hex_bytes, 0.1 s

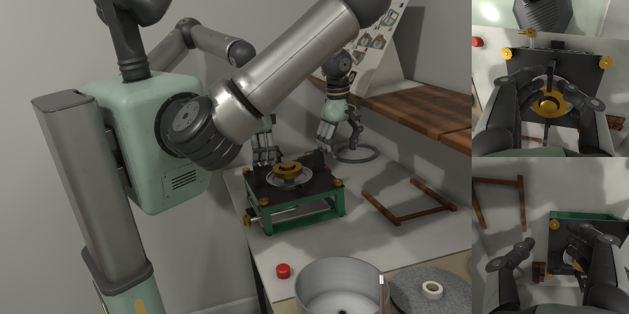R 223 427 969, -1 100 0, -94 -1 -33, 51, tips 0 -35 145, 23 33 146, 0 34 147, -23 33 147. L -2 455 1048, -8 99 -13, -20 11 97, 19, tips 0 19 145, 23 -18 147, 0 -18 147, -23 -17 147. Base. Camera 1448, -7 38 92, 99 17 0

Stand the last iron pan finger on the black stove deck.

8008008008008008009738008008008008008008008008008008008007FC8047F87FF80781CD85800800800800800800800800800800800800800800800
